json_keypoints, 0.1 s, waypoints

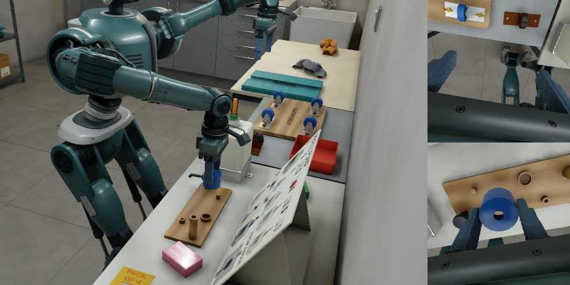R 463 -205 118, 1 0 -100, 9 -100 0, 48. L 418 307 332, 0 0 -100, 0 -100 0, 110. Base. Camera 811 -1091 707, -33 83 -46, 91 40 7
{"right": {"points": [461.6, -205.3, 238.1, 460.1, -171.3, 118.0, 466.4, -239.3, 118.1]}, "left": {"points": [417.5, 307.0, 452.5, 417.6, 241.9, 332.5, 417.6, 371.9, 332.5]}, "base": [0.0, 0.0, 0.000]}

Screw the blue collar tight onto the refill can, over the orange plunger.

{"right": {"points": [457.3, -165.9, 328.8, 455.6, -134.8, 208.7, 461.4, -197.8, 208.9]}, "left": {"points": [417.3, 307.2, 452.2, 417.3, 242.1, 332.2, 417.4, 372.1, 332.2]}, "base": [-0.4, -0.3, 0.000]}
